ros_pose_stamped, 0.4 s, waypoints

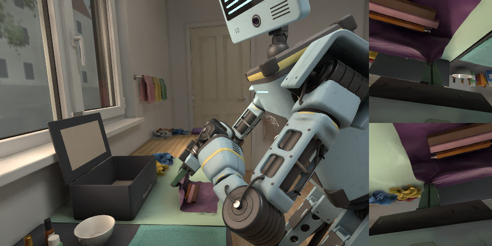R 467 -90 80, 67 0 -74, 0 100 0, 2. L 472 80 88, 67 0 -74, 1 100 0, 2. Base. Camera 332 792 389, 13 -98 -14, -99 -13 -5
right_pose: {position: {x: 0.4668, y: -0.0901, z: 0.0802}, orientation: {x: -0.001, y: 0.932, z: 0.001, w: 0.362}}
right_gripper: {position: 0.0022}
left_pose: {position: {x: 0.4721, y: 0.0796, z: 0.0879}, orientation: {x: 0.004, y: 0.933, z: 0.000, w: 0.361}}
left_gripper: {position: 0.0018}
base: {forward: 0.0000, left: 0.0000, turn_left: 0.000}

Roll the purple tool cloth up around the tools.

right_pose: {position: {x: 0.4810, y: -0.0905, z: 0.0715}, orientation: {x: -0.001, y: 0.944, z: 0.002, w: 0.330}}
right_gripper: {position: 0.0014}
left_pose: {position: {x: 0.4896, y: 0.0799, z: 0.0783}, orientation: {x: 0.003, y: 0.944, z: -0.003, w: 0.330}}
left_gripper: {position: 0.0000}
base: {forward: -0.0001, left: 0.0001, turn_left: 0.000}
